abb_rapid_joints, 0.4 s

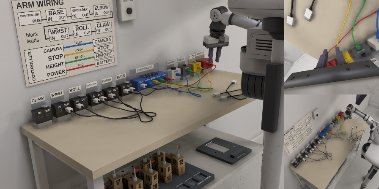R joints 84 99 -76 84 92 -94 28, 704 -389 98, 19 -9 -98, 44 90 0, 26. Torso joints 437. Base. Camera -255 920 460, 72 -63 -31, -67 -74 -6
MoveAbsJ [83.6,98.7,-76.1,84.0,91.9,-94.1,27.7], vmax, fine, tool0;
g_MoveTo 25.9;
Set_torso [437.2];
Set_base [0.0,0.0,0.0];

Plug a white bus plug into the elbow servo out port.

MoveAbsJ [92.8,99.3,-76.9,97.4,90.8,-96.7,63.1], vmax, fine, tool0;
